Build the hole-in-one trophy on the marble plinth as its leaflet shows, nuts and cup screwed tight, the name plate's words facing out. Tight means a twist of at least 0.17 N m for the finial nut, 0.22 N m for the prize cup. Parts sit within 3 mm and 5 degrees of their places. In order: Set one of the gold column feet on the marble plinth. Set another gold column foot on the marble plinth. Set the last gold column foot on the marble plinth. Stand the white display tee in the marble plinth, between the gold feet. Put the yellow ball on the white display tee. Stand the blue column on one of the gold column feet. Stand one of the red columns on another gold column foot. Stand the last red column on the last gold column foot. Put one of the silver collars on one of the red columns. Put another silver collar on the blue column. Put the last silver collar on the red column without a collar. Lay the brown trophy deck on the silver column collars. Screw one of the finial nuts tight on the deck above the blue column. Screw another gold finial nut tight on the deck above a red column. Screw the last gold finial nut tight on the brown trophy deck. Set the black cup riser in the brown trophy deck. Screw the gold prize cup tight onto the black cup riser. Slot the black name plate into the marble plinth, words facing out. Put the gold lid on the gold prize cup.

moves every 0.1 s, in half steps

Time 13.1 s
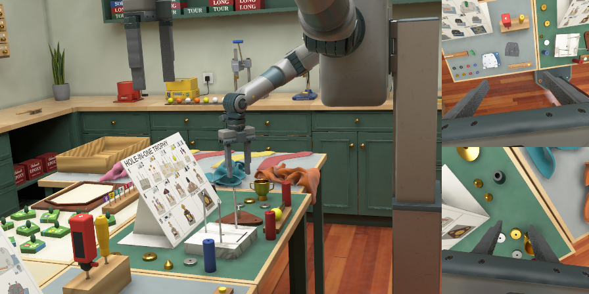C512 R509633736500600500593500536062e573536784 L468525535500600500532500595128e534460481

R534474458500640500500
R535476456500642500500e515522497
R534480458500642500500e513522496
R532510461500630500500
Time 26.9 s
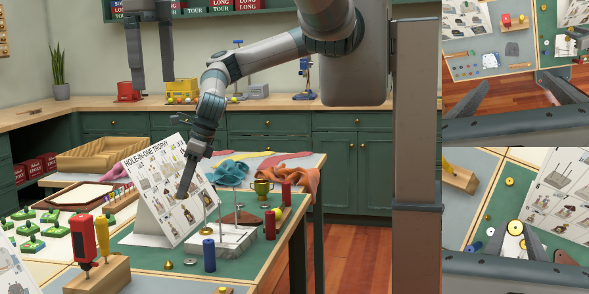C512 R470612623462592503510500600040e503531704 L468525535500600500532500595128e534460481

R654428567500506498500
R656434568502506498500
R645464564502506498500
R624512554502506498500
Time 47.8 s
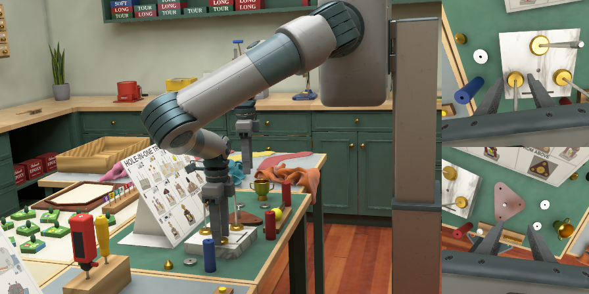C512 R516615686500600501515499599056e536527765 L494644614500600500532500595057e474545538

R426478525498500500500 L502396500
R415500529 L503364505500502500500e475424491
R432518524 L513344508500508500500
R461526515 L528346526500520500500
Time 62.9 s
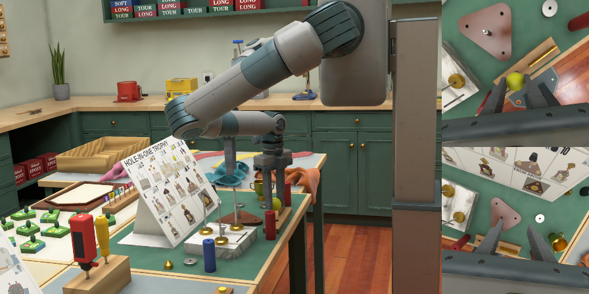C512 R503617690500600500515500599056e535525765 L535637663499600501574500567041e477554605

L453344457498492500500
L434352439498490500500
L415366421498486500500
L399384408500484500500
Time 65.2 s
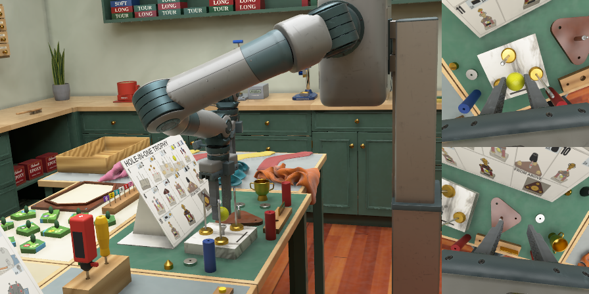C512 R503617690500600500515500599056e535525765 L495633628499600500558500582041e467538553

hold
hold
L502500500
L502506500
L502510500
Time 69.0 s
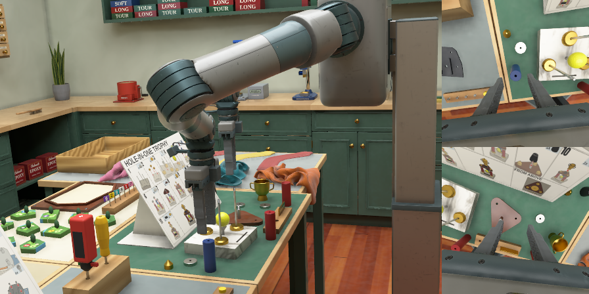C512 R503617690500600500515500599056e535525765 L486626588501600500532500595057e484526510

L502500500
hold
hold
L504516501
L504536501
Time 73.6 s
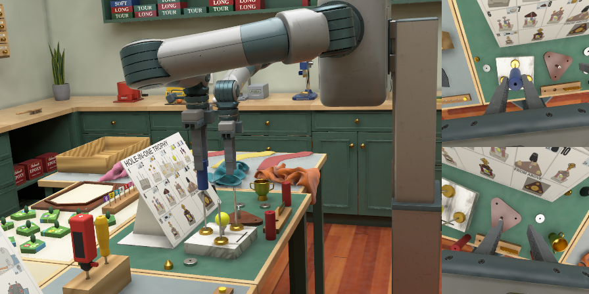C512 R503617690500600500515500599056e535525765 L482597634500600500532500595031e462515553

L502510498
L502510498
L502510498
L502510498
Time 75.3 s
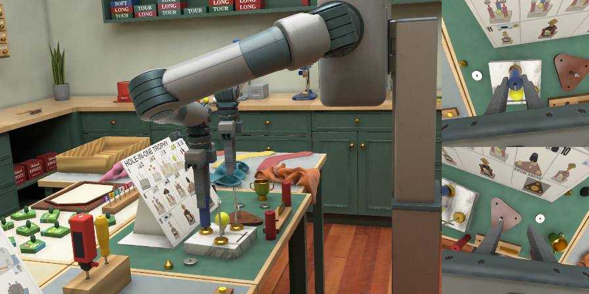C512 R503617690500600500515500599056e535525765 L482627634500600500532500595031e465533555

L502514498
hold
hold
R502500500500500500497 L502500500500500500515
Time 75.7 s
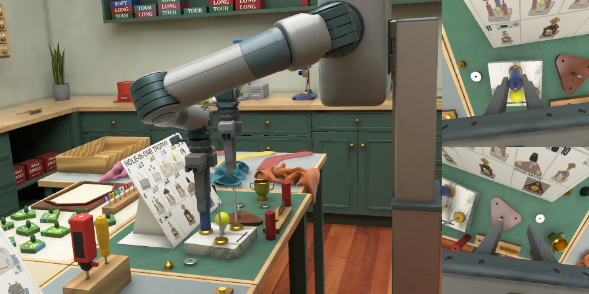C512 R503617690500600500515500599056e535525765 L482628634500600500532500595031e465534555

hold
hold
hold
R502494498 L502494498
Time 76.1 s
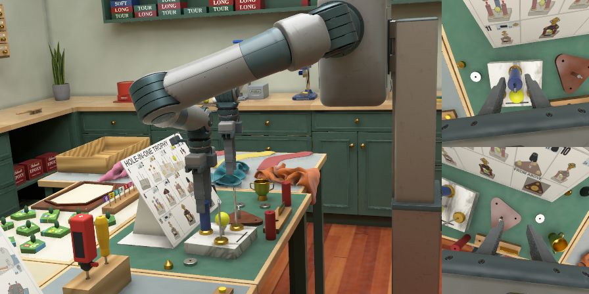C512 R503617690500600500515500599053e535525765 L482629634500600500532500595046e466534556

R505476497 L502478498
R508456489 L501456496
R522442457500504500500 L492418486
R542442418500508500500 L483386470e489424459
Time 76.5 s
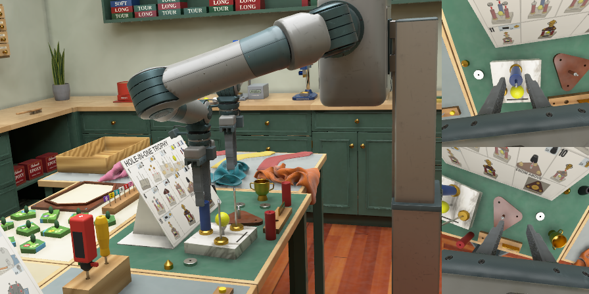C512 R504611687500600500516500599053e534523765 L481621633500600500532500595046e465531554

R561466381500512500500 L464374444e496410432
R571496361502514500500 L446382417e508406404
R577518350502514500500 L432400396
R580528346500514500500 L422414384
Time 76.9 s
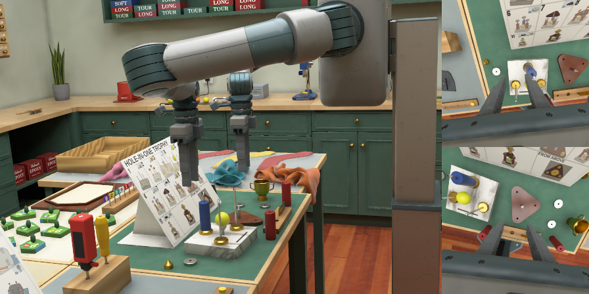C512 R515610666500600501523499597053e523527751 L473603621500600500532500595046e465517541

R582530346500514500500 L417424379
R578536352498514500500 L417432377
R569554370498512500500 L426462386
R556572396498510500500 L437496403
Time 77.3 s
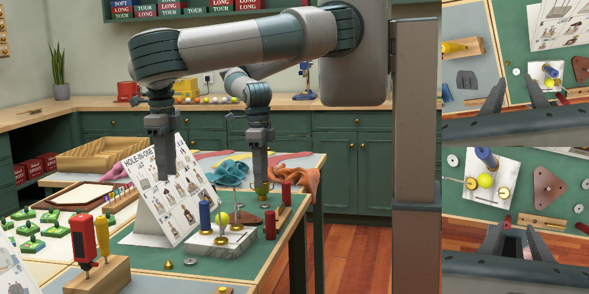C512 R526616643500600501530499595053e513540728 L460594602500600500532500595046e473509522

R536574436 L457524435
R522564468 L478536467e512512482
R510540490 L492528488e503508496
Le500504500
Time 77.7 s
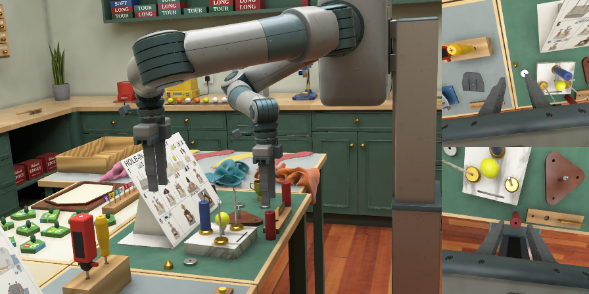C512 R530626637500600500532500595053e514550720 L455599596500600500532500595046e476510516

hold
hold
hold
hold
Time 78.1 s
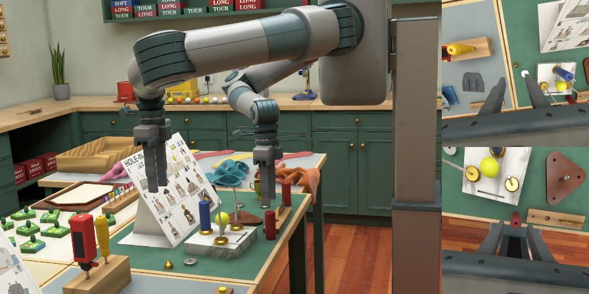C512 R530627637500600500532500595053e515550720 L455600595500600500532500595046e477510516

hold
hold
R503498505 L503496507
hold
hold
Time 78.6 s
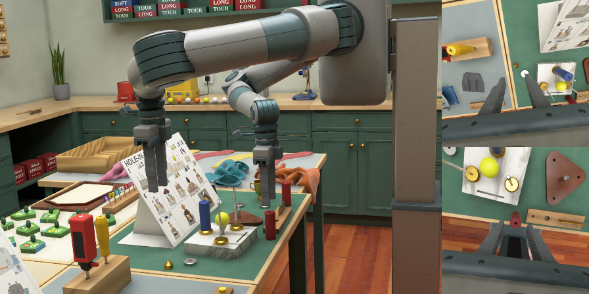C512 R530627637500600500532500595053e515550720 L455599596500600500532500595046e476510516

hold
hold
R504516503
R504536501
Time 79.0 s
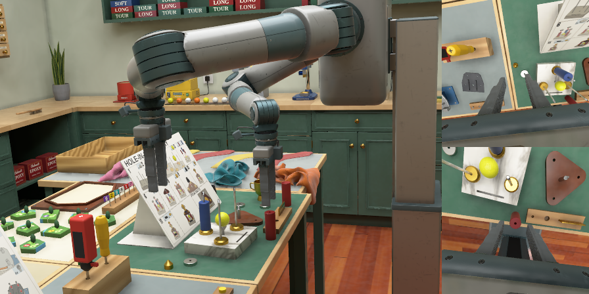C512 R530628637500600500532500595053e515550720 L455599596500600500532500595046e476510517

R504558501
R504568501
R504562503
R504548503
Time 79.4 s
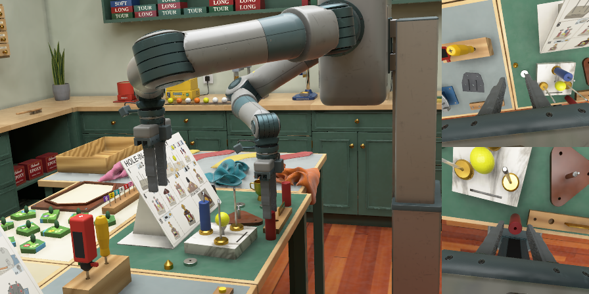C512 R530638637501600500532500595053e518556720 L455599596500600500532500595046e476510517

R502528502
hold
hold
hold
hold
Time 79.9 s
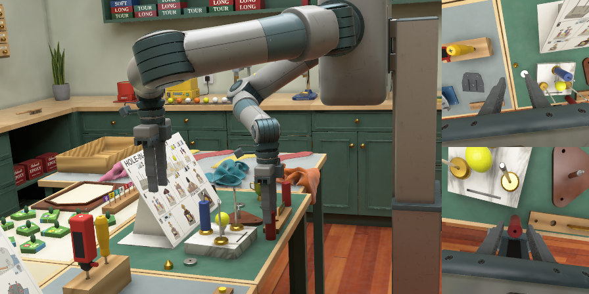C512 R530640637500600500532500595053e519557720 L455599596500600500532500595046e476510517

R502498500500500500460
R502498500500500500460
R502498500500500500460
R502498500500500500490
R502486500500500502490
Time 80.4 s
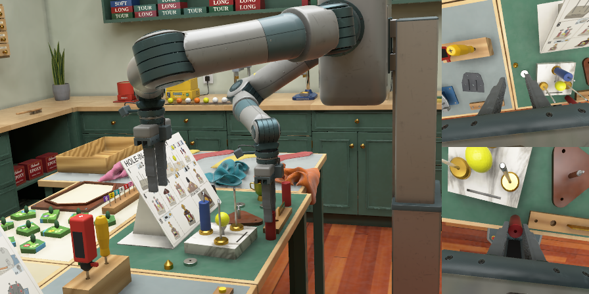C512 R530640637500600500532500595031e519557720 L455599596500600500532500595046e476510517

R502466500500500502490
R498432502
R489392502
R473360503
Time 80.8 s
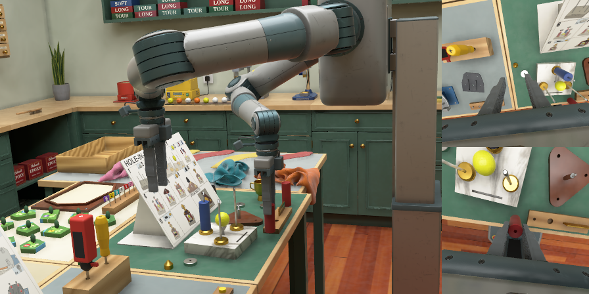C512 R529632637499600500532501595031e517553720 L455599596500600500532500595046e476510517

R457344504
R436344504
R418352505
R405370507
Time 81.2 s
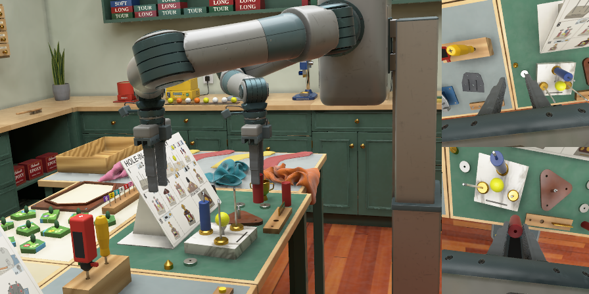C512 R520608638500600500532500595031e509536722 L455599596500600500532500595046e476510517

R399394508
R415434507500502500500
R444478506
R473508503
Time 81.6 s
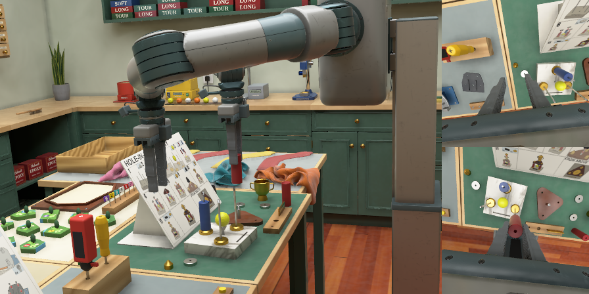C512 R506595639500600500532500595031e507525723 L455599596500600500532500595046e476510517

hold
R500510502
hold
hold
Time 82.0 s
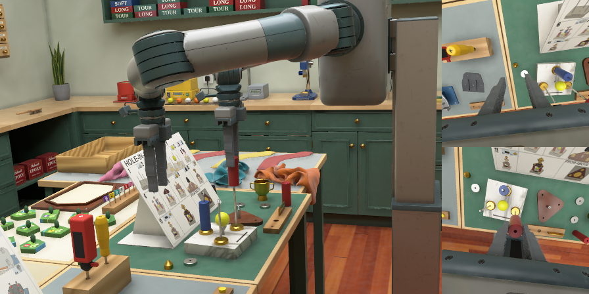C512 R505597639500600500532500595031e507526723 L455599596500600500532500595046e476510516

hold
hold
R504502501
R504506501
R504510503
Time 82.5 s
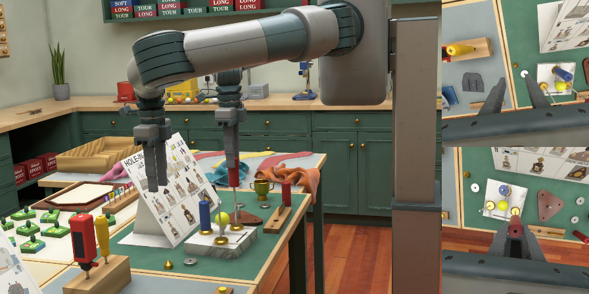C512 R505598639500600500532500595031e507526723 L455599596500600500532500595046e476510516

R502510502
R502510502
R502508500
R504506501
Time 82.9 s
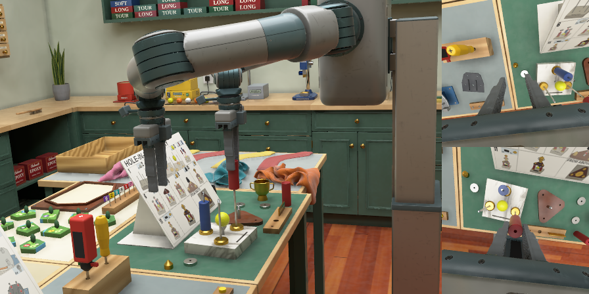C512 R505600639500600500532500595031e508528724 L455599596500600500532500595046e476510516

hold
hold
hold
R502520502
R502546502
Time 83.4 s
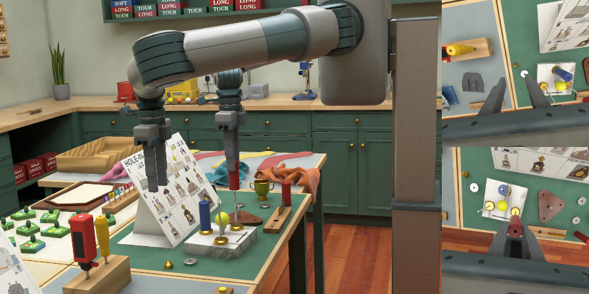C512 R505601639500600500532500595031e508528724 L455599596500600500532500595046e476510516

R502584502
R502610502
R504622501
R504614501
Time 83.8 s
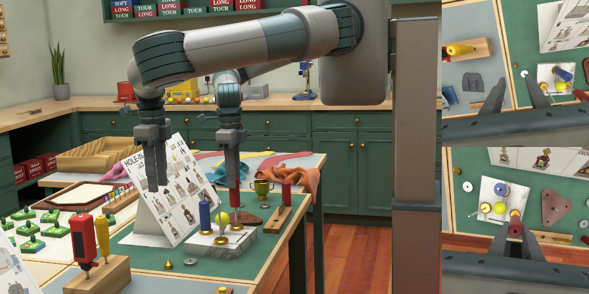C512 R505616639500600500532500595031e510538723 L455599596500600500532500595046e476510516

R504588501
R504560503
R504532503
hold
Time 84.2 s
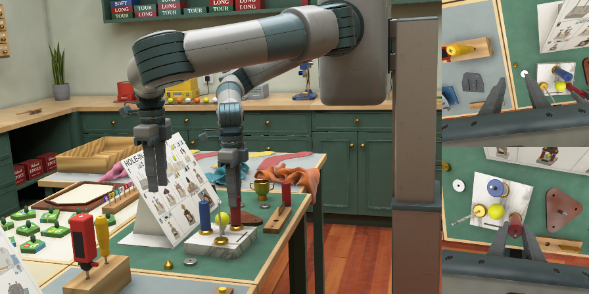C512 R505628639500600500532500595031e513545722 L455599596500600500532500595046e476510516

hold
hold
R504500503500500500516 L504498503500500500509
hold
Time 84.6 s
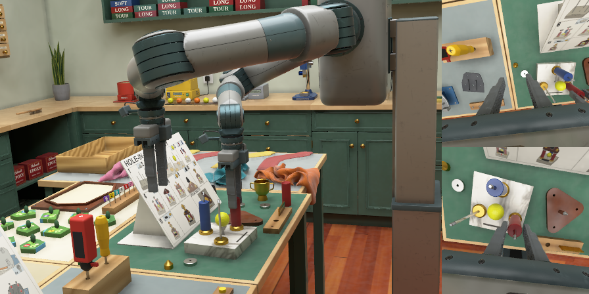C512 R505629639500600500532500595047e513545722 L455599596500600500532500595055e476510517

hold
hold
R502486500
R502464500
R502430509 L504486501
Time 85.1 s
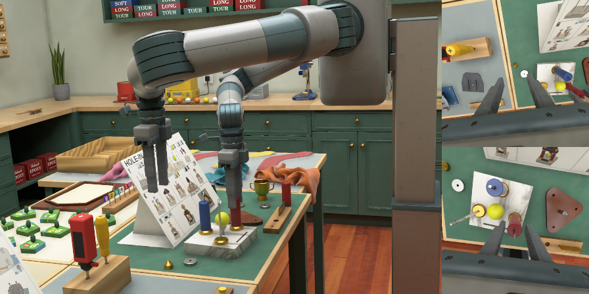C512 R505627639500600500532500595047e513544722 L455599596500600500532500595055e476510517

R505392525 L506464503
R513382561 L522446524
R522400602 L550440560500500498500e474476542
R531434640 L579456598499500496500e455484577
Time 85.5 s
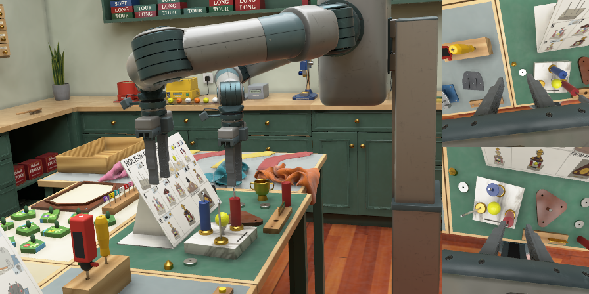C512 R506611646499600500532500595047e512534731 L458593599500600500532500595055e475508518

R532466665 L601484625497500493500e442502613
R533482675 L611510637497500493500e441520633
R535492675 L616526640497500493500e444534650
R535494673 L617532638497500493500e450538658
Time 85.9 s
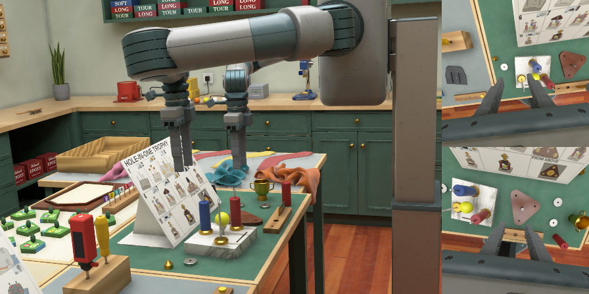C512 R510607673499600499532501595047e526527755 L473593619503600498532500595055e466509537

R535496673 L619532636499500494500e461542668
R535494673 L617532638499500494500e470544669
R536496676 L616532640499500494500e483548676
R536496676 L616532640500500492500e497550679
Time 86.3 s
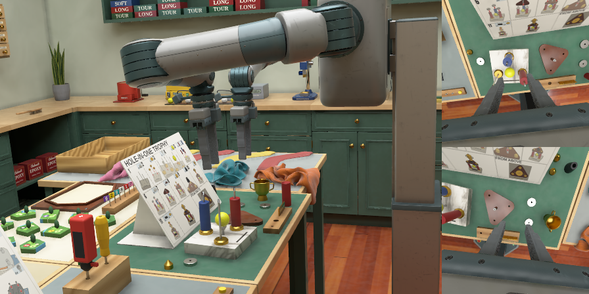C512 R515606700500600499532501595047e549521776 L491598641506600497531501595055e461516564

R535496673 L616530640500500492500e508548674
R535494673 L617532638499500492500
R533494671 L617532636499500494500
R533494673 L617532636499500494500
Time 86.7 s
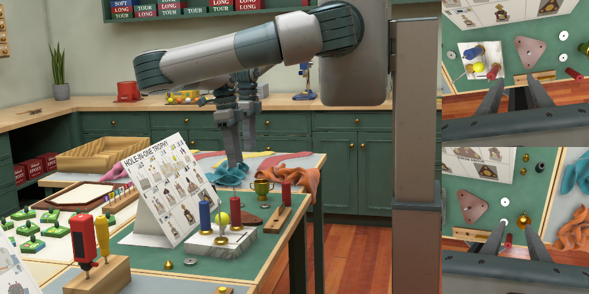C512 R521606728500600499532501595047e575515789 L509603663511599495531501595055e463523592

R533496671 L615532635501500494500
R531512660e614478521 L615532635501500494500e568546657
R527538637 L615532635501500494500e576540650
R520556601 L615532635499500494500e586534648
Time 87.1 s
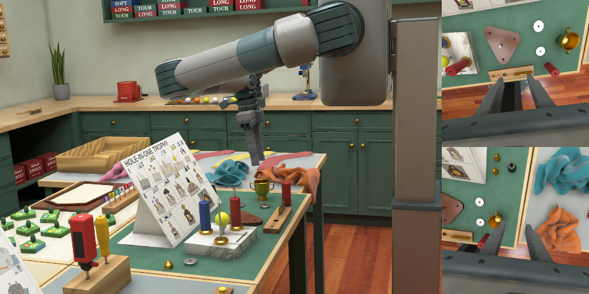C512 R525608754500600499532501595047e595512794 L528609685514599494532501595055e473531618

R513562561 L613532635499500494500
R507548528 L604544627501500494500
L592564609501500494500
L567576580
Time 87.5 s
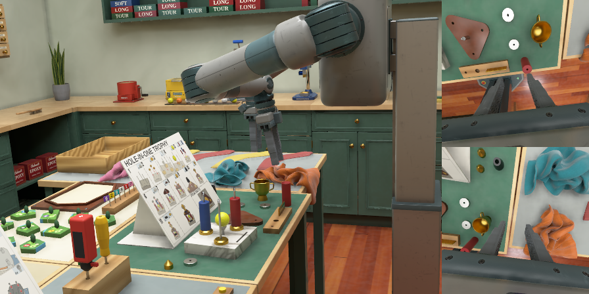C512 R527616762500600499532501595047e598513794 L544616706518598493532501595055e488537639

R501500496502500500500 L540574546
L517556519
hold
hold
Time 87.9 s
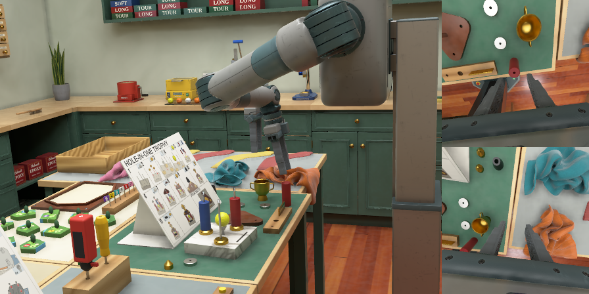C512 R527617762500600500532500595047e597514794 L550626712519598493532501595055e496544644

hold
hold
hold
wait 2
R499498494 L499500494
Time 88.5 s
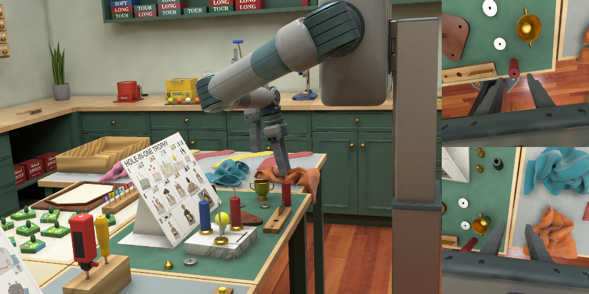C512 R527617762500600500532500595047e597514794 L549626712518598494532500595055e496544643

L499500492
hold
R501496496 L501498494
hold
hold
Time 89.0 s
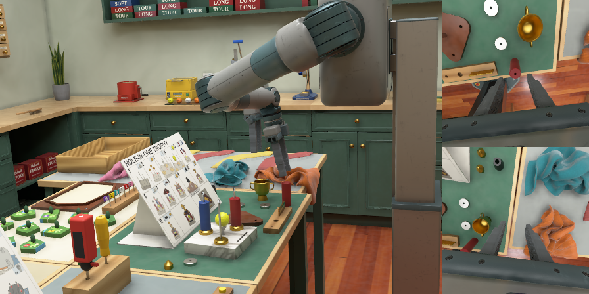C512 R527617761500600500532500595047e597514794 L549626711518598494532500595055e495544643

L500516498
L502534498
L503558496
L502566498e522534500
